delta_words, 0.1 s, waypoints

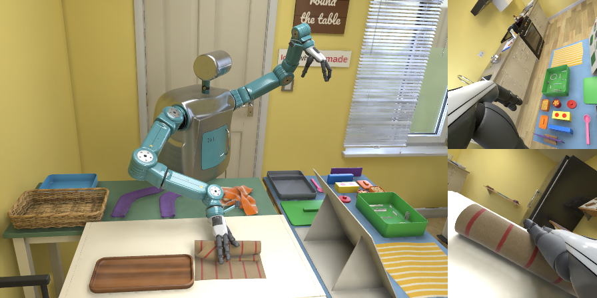R 47 795 982, 25 90 -35, -5 -35 -94, 29, tips 59 103 72, 27 143 97, 4 153 102. L 443 304 1683, 0 100 0, -81 0 58, 96, tips 15 12 123, 21 -106 124, 4 -106 125. Base. Camera 780, 2 38 92, 100 -5 0

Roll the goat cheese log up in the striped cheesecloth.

R down 4 near 20 ccw 1 tipleft 1 open 1t497500503i500500501m500500500 L right 0 tipaway 0 B500500500
